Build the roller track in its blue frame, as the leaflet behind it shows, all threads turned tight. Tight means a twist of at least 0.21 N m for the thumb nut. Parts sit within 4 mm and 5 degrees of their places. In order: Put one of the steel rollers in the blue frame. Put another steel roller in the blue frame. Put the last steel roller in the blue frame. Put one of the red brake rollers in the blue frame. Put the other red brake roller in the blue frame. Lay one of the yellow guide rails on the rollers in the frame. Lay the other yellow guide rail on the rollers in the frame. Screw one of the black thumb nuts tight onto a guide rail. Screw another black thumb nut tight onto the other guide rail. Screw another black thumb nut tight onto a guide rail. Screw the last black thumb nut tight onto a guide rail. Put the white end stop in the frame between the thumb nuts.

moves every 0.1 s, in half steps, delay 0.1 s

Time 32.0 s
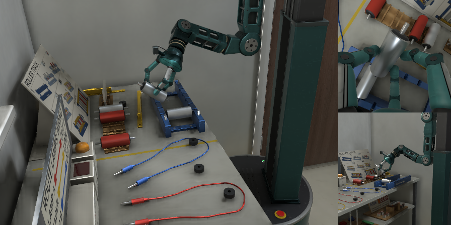C527 R483617524449582474475515596037t500460653i518510648m482510648e570591568

R560512544536500431500
R545526534532502438500
R529538524524502454500
R518544513514500472500
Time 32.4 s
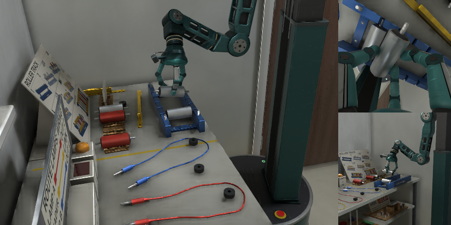C527 R496622533490599495479503598037t500460653i518510648m482510648e559591565

R510546507507500485500
R503546503
R500534500
R500516500
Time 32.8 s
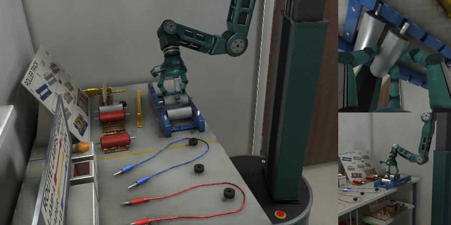C527 R499632535501600500479500598037t500460653i518510648m482510648e557590565

hold
hold
R499506501
R499514501
R500518500
